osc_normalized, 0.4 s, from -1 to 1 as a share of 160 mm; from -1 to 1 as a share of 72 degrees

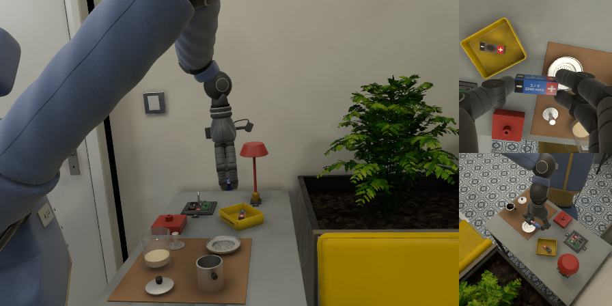R 626 -46 994, 4 -4 -100, -37 -93 3, 50, tips 0 -37 176, 15 35 178, -15 37 178. Base. Camera 297 -928 1279, 35 91 -22, 93 -37 -6

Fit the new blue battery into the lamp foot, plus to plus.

[-0.110, 0.571, 0.029, -0.015, -0.011, -0.018, 0.53, 0.000, 0.000, 0.000, 0.000, 0.000, 0.000, 0.000, 0.000, 0.000, 0.000, 0.000, 0.000]
